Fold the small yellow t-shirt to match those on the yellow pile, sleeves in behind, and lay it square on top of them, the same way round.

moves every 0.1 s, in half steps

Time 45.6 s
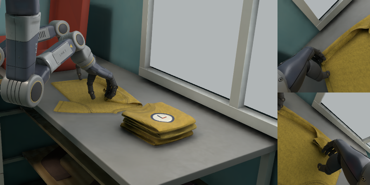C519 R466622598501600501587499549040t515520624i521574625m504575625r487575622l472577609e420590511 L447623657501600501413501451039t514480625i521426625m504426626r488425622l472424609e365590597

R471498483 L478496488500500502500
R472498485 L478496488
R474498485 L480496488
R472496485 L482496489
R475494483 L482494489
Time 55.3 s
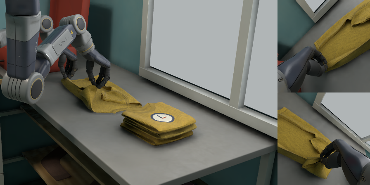C519 R462611595491599495587510549000t515544622i521553625m504554624r487550622l473552609e419589517 L427621647491599495413490452000t516457622i521443624m504443624r488446622l473444609e354587587

R506502501
R502500500
hold
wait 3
R502500500 L500500500
R504500501500500502500 L502500500500500502500
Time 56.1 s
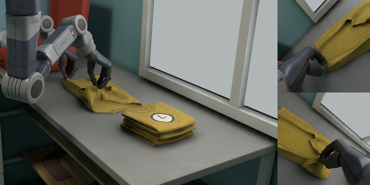C519 R463611595491600495587510549000t515544622i521553625m504554624r487550622l473551609e419589518 L427621647491599495413490452000t516457622i521443624m504443624r488446622l473444609e355587587

R509502504e493498519 L504500501
R513502506498500502500 L506498503500500502500
R517504509497500504500 L508498503499500504500
R521506510 L509500504497500504500
R523508510499500504500 L511502504497500504500
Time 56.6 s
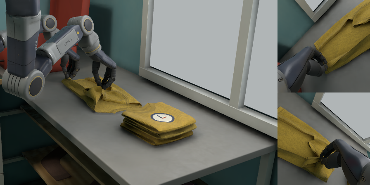C519 R467612598488599494587513548000t515544622i521553625m504554624r487550622l473551609e417588523 L429621648488599494413487452000t516457622i521443624m504443624r488446622l473444609e358588590

R523508510497500504500 L509500504497500504500
R523510510497500504500 L509500504499500504500
R521510510497500504500 L509502504499500506500
R521510510499500504500 L509502504497500504500
R519512509499500504500 L509502504497500504500
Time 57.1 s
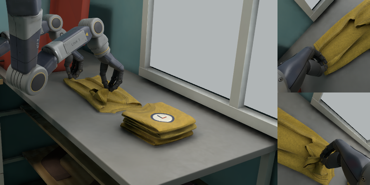C519 R473615601484598491586518548000t515544622i521553625m504554624r487550622l473551609e418587531 L432622650484598491414482452000t516457622i521443624m504443624r488446622l473444609e362589594

R515512509 L506504503
R513510506500500502500 L506502503500500502500
R508506501
R504504501 L502500500500500502500
R502502500500500500500
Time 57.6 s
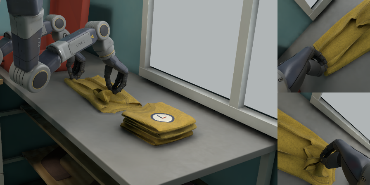C519 R476618603482598491585520548000t515544622i521553625m504554624r487550622l473551609e419586534 L433623651482598490414480452000t516457622i521443624m504443624r488446622l473444609e364590596

hold
hold
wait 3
R500500498 L500498498
R504502501 L502500500500500498500
R506502503 L506500501
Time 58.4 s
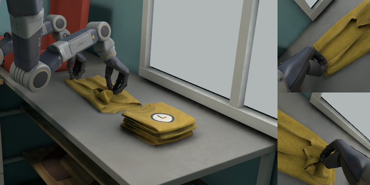C519 R477618603482598490585520548000t515544622i521553625m504553624r487550622l473551609e419585534 L434623651482598490414480452000t516457622i521443624m504443624r488446622l473444609e365590596

R507502505500500498500 L508500503
R509506506501500496500 L509500504502500498500
R511506506 L509500504503500496500
R511504506502500498500 L508498503
R509504504502500498500 L508498503500500498500
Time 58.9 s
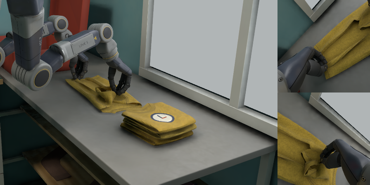C519 R480620605484598491586518548000t515544622i521554625m504553624r487550622l473551609e420585536 L436623652484598491414482452000t516457622i521443624m504443624r488446622l473444609e366590597

R506504501m500499500 L506500501
R504502501500500498500 L504500501500500498500
R502500500t500498502i500496500m500497501r500497500l500497500
Ri500497500m500498501r500501500l500501500
Rt500500502i500497500l500502500
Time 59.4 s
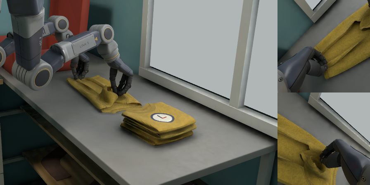C519 R481620606485599492586517548000t515541624i521553626m504551625r487548622l472550609e420585537 L437623653485598491414483452000t516457622i521443624m504443624r488446622l473444609e366590597

Rt500502499i500497499r500498500l500499500
Rt501508497i500494498m500498499
Rt501509497i499493498m500497499 L498498498502500498500
R498498500502500498500t501505498i499496498m500500499r500502500l500501500 L498498498505500493500
R500496500503500496500t500499500i499501499m500503500r500507500l500505500 L498498498506500487500
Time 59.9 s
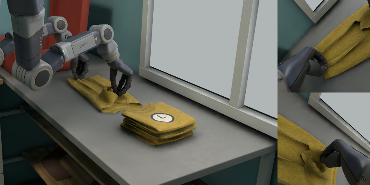C519 R481620606486599492586516549000t515543624i521552626m504550625r487548622l472550609e420585536 L437623653488599494413487452000t516457622i521443624m504443624r488446622l473444609e365590596

R500496500503500496500t500489500i500511500m500512500r500512500l500512500 L496496497509500485500t500499500i500502500m500500501r500499500l500499500
R500496500503500496500i500512501m500510501r500509500l500512500 L496494497509500485500t499506501i500498500m500497501r500494500l500495500
R498494500i500508500m500509500r501509500l500508500 L500496498506500487500t499510502i500496501m500495501r500492500l500493500
R498490498500500498500r500506500l500506500 L504498501506500489500t499511502i500494501m500495501r500492500l500493500
R498484498 L508500503506500487500t500509501i500494501m500495501r500494500l500493500
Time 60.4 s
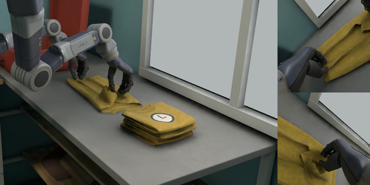C519 R481619606488599494586513549015t515532624i521562625m504562625r487562622l472563609e420585535 L438623654501600501413501451013t515467624i521439625m504438625r488438622l473437609e359589591

R498478500500500498500r500502500 L509498504509500485500r500496500
R498472502 L511496506509500483500t500505500i500496500m500495500r500495500l500495500
R496470501502500498500 L515496507509500481500m500497500r500497500
R492474499 L519498509509500481500t500505500i500495500m500495500r500495500l500495500
R484480497500500498500 L523496508509500483500
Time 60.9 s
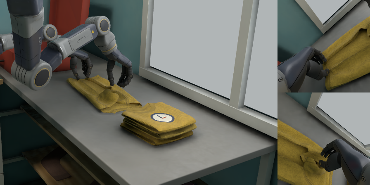C519 R480612607490599495587512549015t515532624i521562625m504563625r488563622l472565609e420585537 L443622656517598509414519452026t515474624i521433625m504432626r488432622l473430609e356588588

R471482491501500496500 L521494508508500487500
R460484485 L519490507
R455490480502500498500 L513486506
R455496480502500498500 L509482504500500498500
R455504480501500496500 L506480501
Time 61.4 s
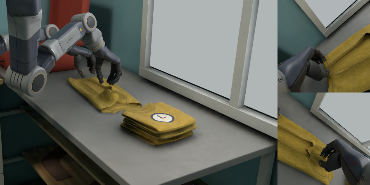C519 R469609603493600496587508549015t515532624i521562625m504563625r488563622l472565609e418587529 L447619659521597512415524453030t515475624i521431625m504431626r488430622l473428609e357588590

R457512480 L502480500
R462518483502500498500 L500484500
R472520487 L500490500t500502500i500498500m500498500r500498500l500498500
R483520491500500498500 L498494498
R491522496500500498500 L498494498500504500500t500503500i500497500m500497500r500498500l500498500
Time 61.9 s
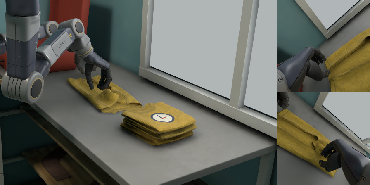C519 R462615599495600497587506549015t515532624i521562625m504563625r488563622l472565609e418589518 L448616659521597512415524453033t515477624i521429625m504429626r488428622l473426609e358589591

R496522497 L496496497500508500500
R498520498502500498500 L494494497502510502500i500499500r500499500l500499500
R500516498 L492494497502512502500
R500510498 L492492497500516502500
R502504500 L491492496500520502500
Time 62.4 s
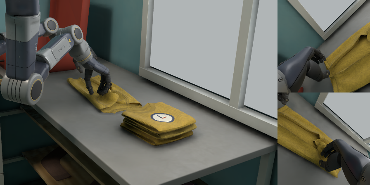C519 R462619599496600498587505549015t515532624i521562625m504563625r488563622l472565609e419590515 L446614658521597510410523464036t515478624i521428626m504427626r488427622l472425609e360589591

R504502501 L489492496500522502500
R508500503 L489492496502524502500
R511498506 L489492494502526502500
R517498507 L487492494500528502500
R521500510500500498500 L485492493500528502500
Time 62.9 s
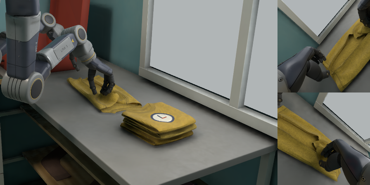C519 R465619601496600498587505549015t515532624i521562625m504563625r488563622l472565609e418589518 L443613657521598505403522487036t515478624i521428626m504427626r488427622l472425609e364589594

R522500512 L485492493501530504500
R524500512 L485494493501532504500
R528498513e493494529 L485496495499534504500
R530498515502500498500 L485496493499534504500
R531498518 L485496493501534504500
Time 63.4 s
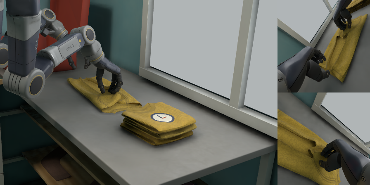C519 R473619606497600499587504549015t515532624i521562625m504563625r488563622l472565609e417588524 L439612655518598500403518518036t515478624i521428626m504427626r488427622l472425609e370590599

R536500515500500498500 L485498493501534504500
R536498515500500498500 L485500491501532504500
R536498516 L485500491501532504500
R535498518502500498500 L485500493499534504500
R535498520 L487502494500532502500
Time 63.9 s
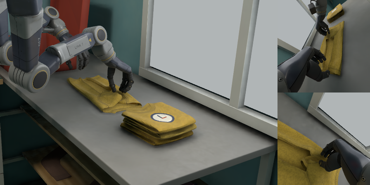C519 R482619610497600499587503549015t515532624i521562625m504563625r488563622l472565609e419586533 L435612654515599496412515545036t515478624i521428626m504427626r488427622l472425609e376589606

R535494520501500496500 L487504492502530502500
R535492520 L487504492501530504500
R527490517 L487504492501530504500
R516486513502500498500 L487504494501528504500
R506482509 L489506494500524502500
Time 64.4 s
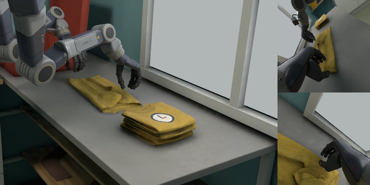C519 R490617616499600500587501549015t515532624i521562625m504563625r488563622l472565609e422583541 L432613652510599493429512570036t515478624i521428626m504427626r488427622l472425609e379588612

R502476511 L491504494500522502500
R498474510 L491504494502520502500e493498519
R497472508 L493504495502518502500e480498523
R495474507500500498500 L493504495500514502500e480498521
R493478505 L495502495500510502500e485498518
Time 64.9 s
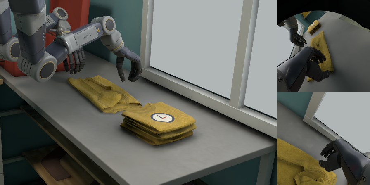C519 R490610619500600500587500549015t515532624i521562625m504563625r488563622l472565609e422581545 L429615651507599492442511581036t515478624i521428626m504427626r488427622l472425609e377587617

R493484503 L497502495500508500500
R496490501 L497500495
L498498498500502500500
hold
hold
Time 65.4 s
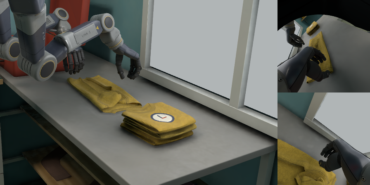C519 R489609620500600500587500549015t515532624i521562625m504563625r488563622l472565609e422580546 L429615651506599491444511582036t515478624i521428626m504427626r488427622l472425609e376587618

hold
R501502496 L498504498
R501516496e495516503 L498516498e495516503
R498530498e495530505 L501530496e495532503
R498532500e499536504 L500532498e500538502
R500522498e502526502 L500522498e502526502
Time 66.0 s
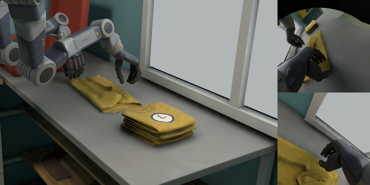C519 R489614620500600500587500549015t515532624i521562625m504563625r488563622l472565609e421586546 L429621651506599491444511582036t515478624i521428626m504427626r488427622l472425609e375593618

hold
L498500498
hold
hold
hold
R498500500t500498500i500502500m500501500r500501500l500501500
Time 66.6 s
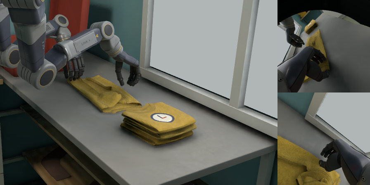C519 R489615620500600500587500549015t515532624i521562625m504563625r488563622l472565609e421587546 L429622651506599491444511582036t515478624i521428626m504427626r488427622l472425609e375594618

R498498502500498500500t500497500i500503500m500503500r500503500l500503500
R495496507500494500500
R492496511500490500500t500496500i500503500m500503500r500504500l501503500
R489494514500488500500r500502500
R487492518500486500500t500497500i500503500m500503500r500503500l500503500
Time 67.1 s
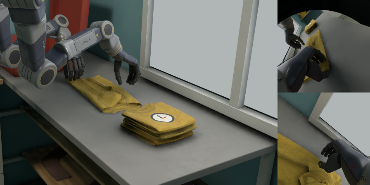C519 R487615623500600500584500555024t514527624i521566625m504566625r487567622l473569609e421586547 L429622651506599491444511582036t515478624i521428626m504427626r488427622l472425609e375594618

R486492522500484500500 L500500498
R483494525500482500500t501497500i500503500m500503500r500503500l500503500 L500500498500498500500
R481494527500478502500
R478494531500476502500t500497500i500503500m500503500r500503500l500503500
R478492533500476500500 L500498500
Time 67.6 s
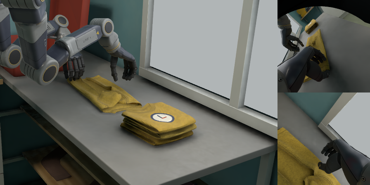C519 R483614629500600499574501568030t515524624i521569625m504569625r487570622l473572609e423585550 L429622651506599491443511582036t515478624i521428626m504427626r488427622l472425609e375594618

R476494532500474500500t500497500i500503500m500503500r500502500l500503500 L500498500502498500500
R474494534498474500500
R473496536498472500500i500501500r500501500
R471496536500472502500 L500500498
R470498533500472502500 L500500498500498500500
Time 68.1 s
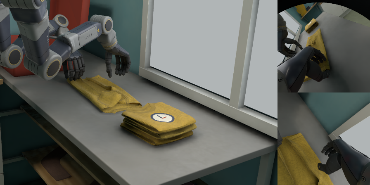C519 R476612640500600497552503585036t515521624i521572625m504573625r487573622l473575609e424581555 L429623651506599492443510581036t515478624i521428626m504427626r488427622l472425609e375594618

R467498535500470500500
R465500535500470500500 L500498498
R465500536500470500500
R463502536498470502500 L500500498500498500500
R465504535498472502500
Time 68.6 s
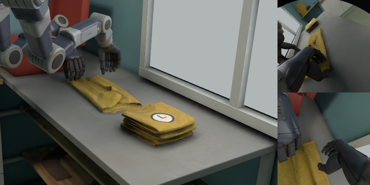C519 R466613650500600495526504597036t515521624i521572625m504573625r487573622l473575609e426577560 L430623651506599492441510580036t515478624i521428626m504427626r488427622l472425609e375594618

R466506533500472500500 L500500500
R468506531500474500500e502476523
R470506529500474502500 L500498498500498500500
R471506525500474502500 L500498498
R476508520500478500500
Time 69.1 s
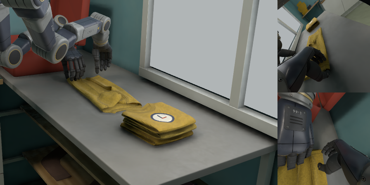C519 R458615659501600494500506600036t515521624i521572625m504573625r487573622l473575609e428570566 L430623651506599492440510580036t515478624i521428626m504427626r488427622l472425609e375594618

R479510517500480500500
R483512513500480500500
R486516512500482500500 L500500498
R488520508500484500500
R491518506500488500500 L500498498500498500500
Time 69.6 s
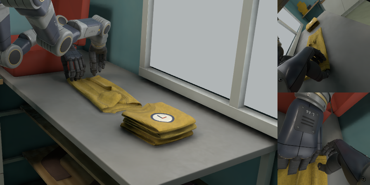C519 R453620664502600494483507598036t515521624i521572625m504573625r487573622l473575609e431565570 L430623651506599492440510580036t515478624i521428626m504427626r488427622l472425609e375594618

R493514503500492502500 L498498498
R494508501502494502500
R496504499502496500500
R498502498
hold
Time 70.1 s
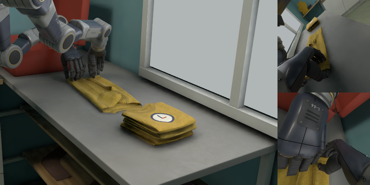C519 R452622665502600494477506597036t515521624i521572625m504573625r487573622l473575609e432563571 L430623651506599492440510579036t515478624i521428626m504427626r488427622l472425609e375594618

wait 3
R499498496
hold
R499498496
hold
hold
R498500498 L500500498
R501502496 L502502498
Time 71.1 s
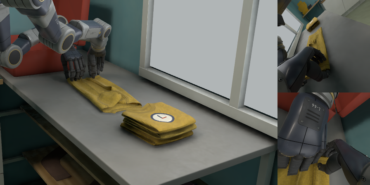C519 R452623664502600494478506597036t515521624i521572625m504573625r487573622l473575609e432564571 L430623651506599492440510579036t515478624i521428626m504427626r488427622l472425609e375594618

R503506496502500500500 L503506496
R503510496504500501500 L503508496
R501510496 L503510496
R503508496504500501500 L503508496
R503506496 L501506496
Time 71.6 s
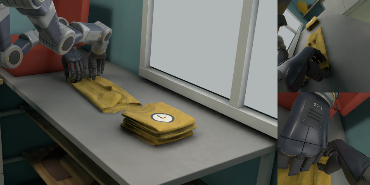C519 R453625664501600496477504597036t515521624i521572625m504573625r487573622l473575609e433565570 L431625651506599492440510579036t515479624i521428626m504427626r488427622l472425609e375594617

R501506496 L501508496
hold
Rt500502500i500499500r500495500l500495500 L501508496t500498501i500502500m500502500r500502500l500502500
R501502496t500508499i500496499m500498500 L503508494t500496500i500503500r500506500l500506500
R501502494t501514498i500493499m500497500 L503508492t500491499i500505499m500503499r500506500l500506500
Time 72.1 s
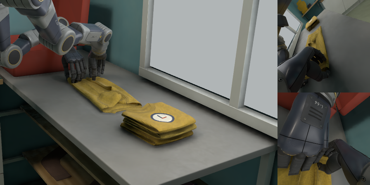C519 R453625664501600497478504597034t515523624i521571625m504573625r487569622l472571609e433565570 L431625651506600493440509579035t516479624i521429626m504429626r488429622l472427609e375594617

R501502492t501515497i500493498m500496499r500498500l500498500 L503510492t501485497i500508498m500504499r500506500l500505500
R501502492t501512497i500494499m500496499r500498500l500498500 L504510491t500488498i500506499l500503500
R499502492t500508498i500495499m500496499r500496500l500496500 Lt501488497i500506499m500504499r500503500l500503500
R499500494i500496500m500496500 L501504492t500492498i500505499m500503500r500503500l500503500
R499500494i500497500r500497500l500497500 L501504492i500505499m500503500l500503500
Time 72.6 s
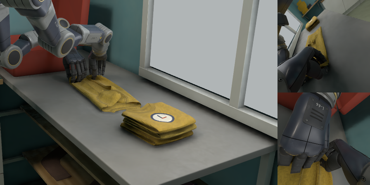C519 R453626663501600497477504597012t516538621i521562623m504567624r487565622l472567609e432567569 L432626650506599492440510579012t516463621i521438624m504435624r488436622l472434609e375594617

R499500494t500504500i500497500m500497500r500497500l500497500 L501504494t500496499r500502500l500503500
R499500494i500497500m500497500r500497500l500497500 L501504494t500497500i500503500m500502501r500502500l500503500
R501500494t500504500i500496500m500497500r500497500l500497500 L501504492t500497500i500503500r500502500
R501500492t500504499i500496499m500497499r500497500l500497500 Lt500497500i500503500m500501501r500502500l500502500
Rt500505499i500495499m500496500r500497500l500497500 L501504494t500496499i500503500m500501500r500503500l500502500
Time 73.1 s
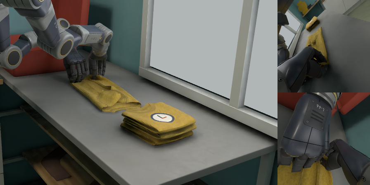C519 R454626662501600497477503597005t516541621i521560624m504563624r487561622l472563609e432568568 L433626649507599492440511579004t516460621i521442623m504440623r488440622l472438609e375594616

Rr500497500l500497500 Lt500495499i500504500m500502501r500503500l500503500
R499500496m500497500 Lm500502500
Rt501506498i500495499m500497499r500497500l500498500 L499506496i499504499r500502500l500502500
Ri500494499m500497499 L499506496t501493498i499504499m500502500r500503500l501502500
Rl500498500
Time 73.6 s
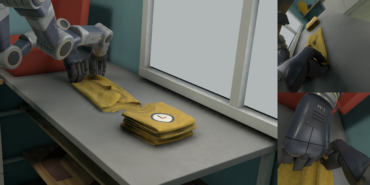C519 R454626661501600497477503597003t516541622i521558625m504560624r487557622l472559609e431568567 L433626649507599492440511579002t516460622i520443624m504442624r488444622l472441609e375594616

Rt501507498m501497499r500498499 Li500504499m500502500
Ri499494498m501497499 Li500505499m500502500l500502500
Rm500496499 Lt501492498r500501500
Rl501499500
Rt501508497r500499500 Lt501491497i500505498m500503499r500501500
Ri500493498 Li500506498r500502500l500501500
R500502498
Rr500499500
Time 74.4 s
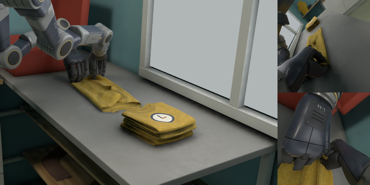C519 R454626661501600497477503597002t516541622i521558625m504559625r487556622l473557609e431568568 L433626649507599492440511579002t516460622i521443624m504442624r488446622l472444609e375594616

Lm500503500
Rl500499500
Rm501496499r500499500
R501500496 L499506496t501491497
R501496496 L499502496m500503499
R501490494t500509497 L501496494t501490497l500501500
R501484492r500499500 L501488492i500507498
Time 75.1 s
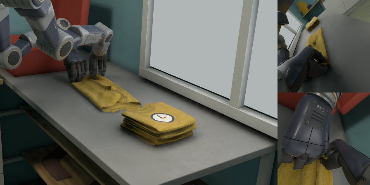C519 R454625661501600497477504597002t516541622i521557625m504558625r487555622l473556609e431569567 L433625648506599492440511579001t516460623i521443625m504443624r488446622l472445609e375594616

R502478490i499493498 L502480490r500501500
R502472488 L502474488m500503499
R504470487r500499500l500499500 L504470487t501490496i499508497r500501500l500501500
R507470485t501510497m500496499 L507468485m501504499
R509468481 L509466481r500501500
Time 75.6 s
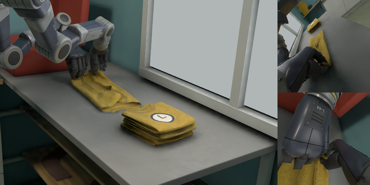C519 R455619658501600497477503597002t516541622i520557625m504558625r487554622l473555609e430571566 L434619646506599492440510579001t516459623i521443625m504443625r488447622l472446609e376594616

R510464477i500492497r501499499 L510466477
R512464476t501511496m500496498r501498499l500499500 L512464476
R513464474i500491497 L513464472
R515464470m500495498 L513464470
R516466466 L514466468
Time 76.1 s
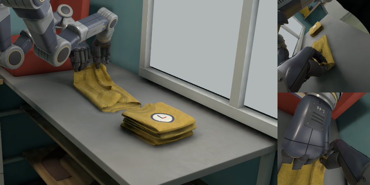C519 R459608652501600497477503597001t516541623i521557625m504558625r488553621l473554609e430573564 L438609639506599492440510579001t516459623i521443625m505444625r488448622l472446609e377594617

R516472466 L516470466
R516476466e499506496 L518474467
R516478466e499506496 L518478467
R516478466e503506494 L516480464
R518480465e505506493 L516480464
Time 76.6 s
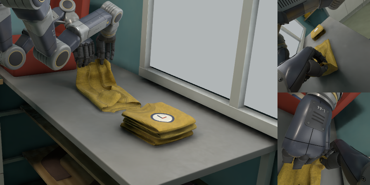C519 R464602643501600497478503597001t516541623i521557625m504558625r488552621l473554609e430575562 L443602631506599492440510579001t516459623i521443625m505444625r488448622l472446609e379594616

R516482464 L516482464
R516486466 L518486467
R516488466 L516488468
R515490470 L513490470
R513492474 L513492472
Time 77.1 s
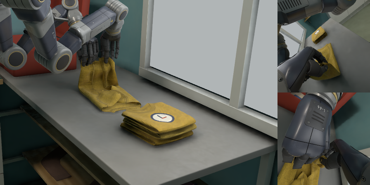C519 R468598635501600497477503597001t516541623i521557625m504558625r488552621l473554609e431577559 L448599622506599492440510579001t516459623i521443625m505444625r488448622l472446609e380594616

R510494477 L512494478500500498500
R510496479 L509496481
R507496485 L505498485
R504498491 L502498490
L501498496
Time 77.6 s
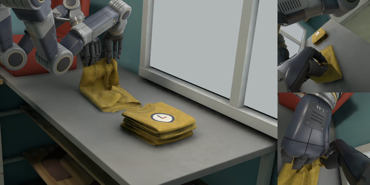C519 R471597631501600497477503597001t516541623i521557625m504558625r488552621l473554609e432578558 L450598618507599492440510579001t516459623i521443625m505444625r488448622l472446609e381594615

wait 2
R498498498
hold
R501498496 L501500494
R501500492 L502500490
R504500487 L504500487
